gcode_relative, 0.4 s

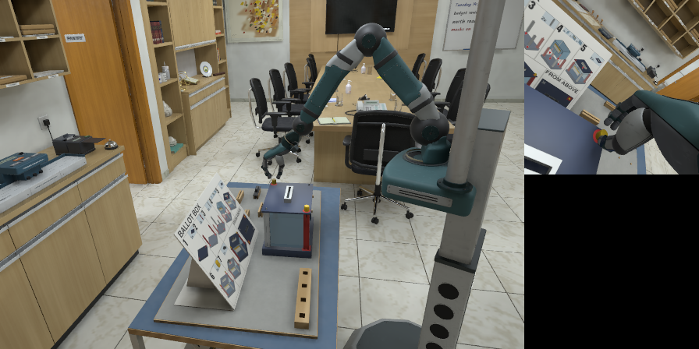R 566 167 238, 0 0 -100, 96 28 0, 21, tips 15 29 125, 21 63 126, 4 66 126. Base. Camera -161 1187 807, 56 -72 -41, -80 -59 -4

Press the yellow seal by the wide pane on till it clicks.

G91 G1 X0.0 Y0.0 Z0.0 A0.0 B0.0 C0.0 S5.2
M100 (thumb) 0.2 5.9 0.0
M100 (index) 0.0 -3.7 0.1
M100 (middle) 0.0 -5.2 0.0
